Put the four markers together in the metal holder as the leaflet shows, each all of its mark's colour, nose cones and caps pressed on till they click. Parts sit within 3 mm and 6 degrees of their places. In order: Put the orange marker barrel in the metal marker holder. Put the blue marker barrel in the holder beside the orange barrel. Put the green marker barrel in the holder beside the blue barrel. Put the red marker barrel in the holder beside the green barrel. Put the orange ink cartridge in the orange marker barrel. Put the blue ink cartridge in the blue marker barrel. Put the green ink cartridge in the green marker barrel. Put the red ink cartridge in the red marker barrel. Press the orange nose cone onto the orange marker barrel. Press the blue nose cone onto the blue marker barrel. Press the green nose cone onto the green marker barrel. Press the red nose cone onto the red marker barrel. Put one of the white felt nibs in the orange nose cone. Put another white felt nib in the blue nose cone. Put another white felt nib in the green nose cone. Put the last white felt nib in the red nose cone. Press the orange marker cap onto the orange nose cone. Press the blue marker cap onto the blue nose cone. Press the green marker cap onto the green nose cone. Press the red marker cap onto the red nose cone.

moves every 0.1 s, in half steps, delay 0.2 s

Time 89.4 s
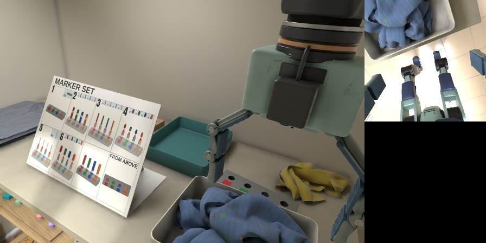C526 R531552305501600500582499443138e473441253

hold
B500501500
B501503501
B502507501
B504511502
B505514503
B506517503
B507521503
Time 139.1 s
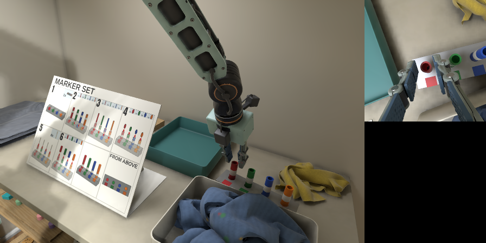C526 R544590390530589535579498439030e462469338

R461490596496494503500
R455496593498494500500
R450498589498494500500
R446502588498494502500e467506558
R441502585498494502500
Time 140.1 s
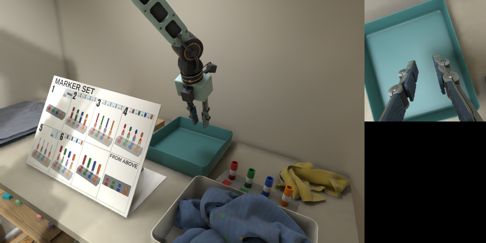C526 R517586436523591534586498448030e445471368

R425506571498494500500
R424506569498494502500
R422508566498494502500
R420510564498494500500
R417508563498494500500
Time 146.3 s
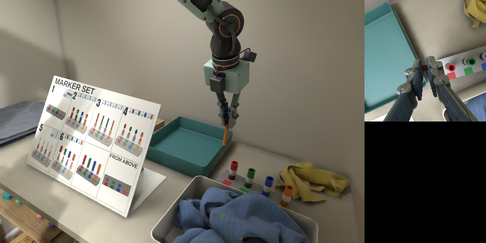C526 R542571399523594526576499435010e453467352

R575504427500508498500
R577504424500508498500
R575506427500508498500
R566506434500508498500
R557506444500508500500
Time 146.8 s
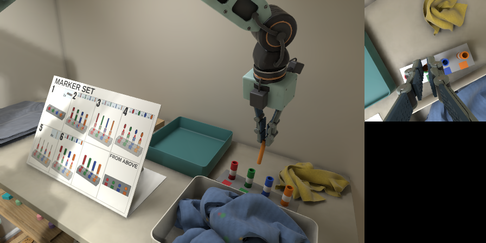C526 R563572378525594524571499429010e466476344

R542506460
R526508475
R512504490
hold
hold
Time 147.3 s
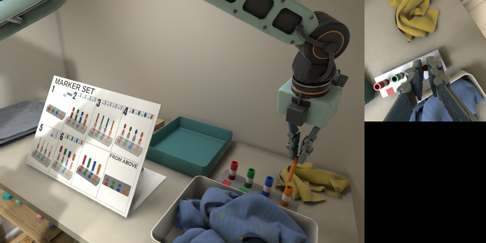C526 R575574367525594523568500426010e473484339

hold
R502506502498500498500
R505512503496500501500
R503514504
R502514500
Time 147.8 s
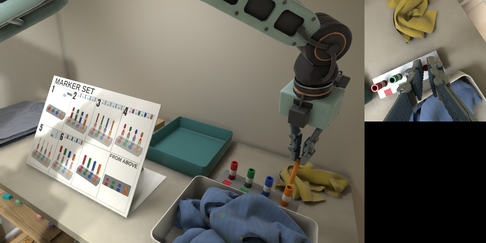C526 R575574367526594522568499426010e473485340

R502518498
R500528500
R500546500
R500560500e512524508
R502564498e512528508
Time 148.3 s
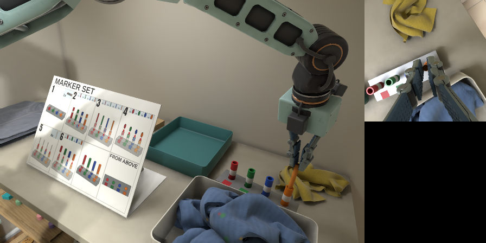C526 R576579367525594521568499426010e474487341

R500556500
R500534500
R500510500
hold
hold
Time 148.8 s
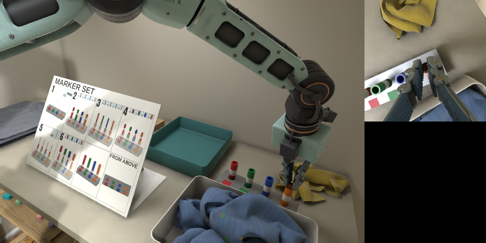C526 R576593367525594521568498426010e477493342

R500500500500500500520
hold
hold
hold
hold
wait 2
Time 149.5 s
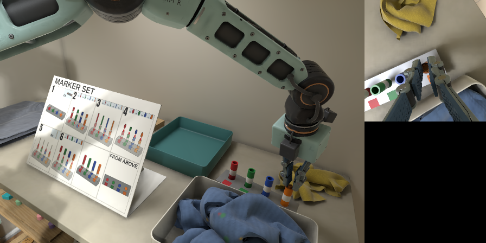C526 R576593367526594521568498426022e477493342

hold
R500498500
R500488500
R497478505
R481472521500498500500
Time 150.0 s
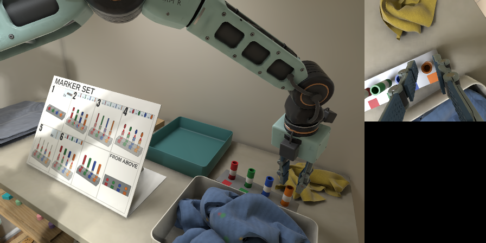C526 R576593367525594521568498426030e477492342

R464472540500494500500
R447474560500494500500
R435482572500494500500
R428490579500492500500
R428494579500492502500
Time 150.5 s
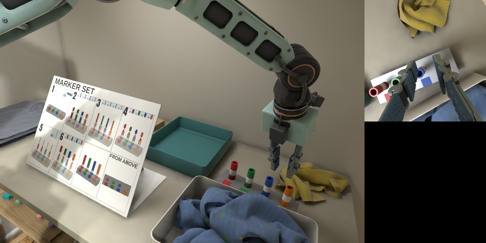C526 R567586377525594523570498429030e469482347

R428496577500494502500
R428496577500494500500
R427498575500494500500
R426500577500494502500
R427500575500494502500
